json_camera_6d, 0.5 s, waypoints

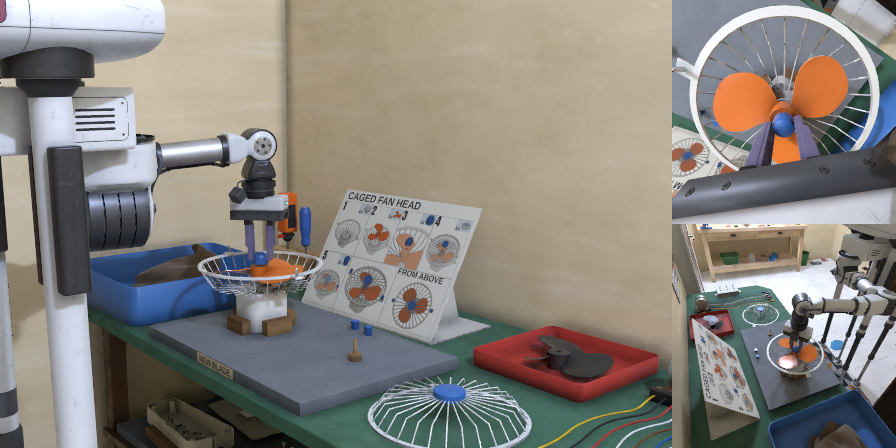R -154 61 1697, 1 99 17, -98 -2 19, 28. Base. Camera 530, 0 -99 -17
{"arm": {"position": [-0.154, 0.061, 1.697], "rotation": [-0.194, 0.170, -0.966, -0.981, -0.020, 0.193], "gripper": 0.028}, "base": [0.000, 0.000, 0.000]}

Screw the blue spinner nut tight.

{"arm": {"position": [-0.155, 0.060, 1.696], "rotation": [-0.716, 0.127, -0.686, -0.698, -0.112, 0.708], "gripper": 0.043}, "base": [0.000, 0.000, 0.000]}
